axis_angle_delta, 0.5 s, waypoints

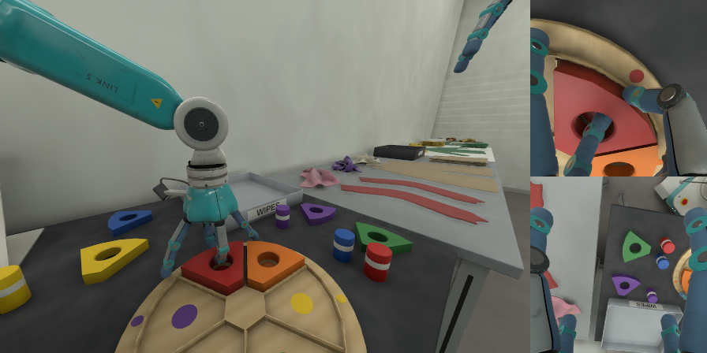R 436 -385 349, 0 0 -100, 0 100 0, 126, tips 0 -73 123, 72 0 123, 0 72 123, -72 0 123. L 439 63 32, 0 0 -100, 86 51 0, 16, tips 0 14 122, 75 0 122, 0 -16 123, -81 0 120. Base. Camera 171 -6 241, 96 -6 -27, -7 -100 0

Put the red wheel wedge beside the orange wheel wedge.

right position: 0.0 0.0 0.0; rotation: 0.07 0.94 0.34 0.2; thumb: 0.0 0.0 0.0; index: 0.0 0.0 0.0
left position: 0.0 0.0 -0.3; rotation: -0.04 1.00 -0.05 0.5; gripper: 0.2; thumb: 0.0 -0.6 -0.3; index: 0.0 0.0 0.0; middle: 0.0 0.9 -0.4; ring: -0.2 0.0 -0.1
base: 0.0 0.0 0.0
